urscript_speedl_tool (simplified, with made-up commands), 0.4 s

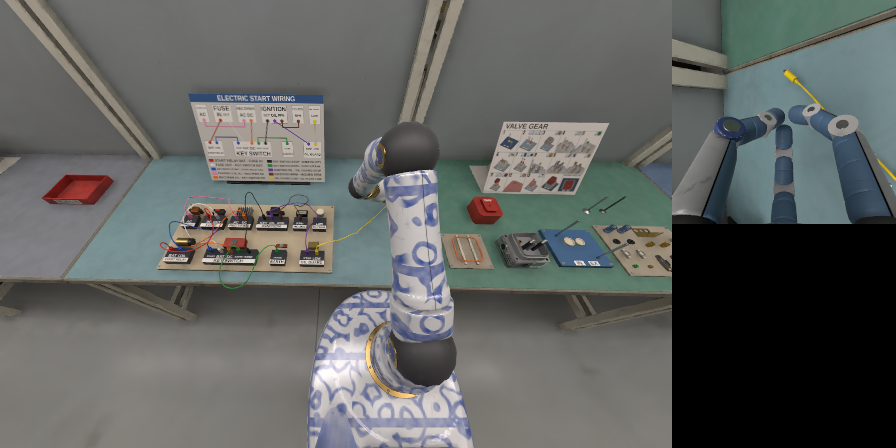R 201 666 622, 50 67 54, -46 74 -49, 8, tips 0 -8 147, 12 7 147, -12 7 146. Base. Head 0 55. Camera 771, 0 82 57, 100 0 0

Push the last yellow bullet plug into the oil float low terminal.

speedl(in_tool([0.025, 0.051, 0.136, 0.13, 0.01, 0.00]), a=5)
rq_move(242)
set_thumb([0.000, 0.000, 0.000])
set_index([0.000, 0.000, 0.000])
set_middle([0.000, 0.000, 0.000])
set_base([0.000, 0.000, 0.000])
set_head([0.00, 0.00])
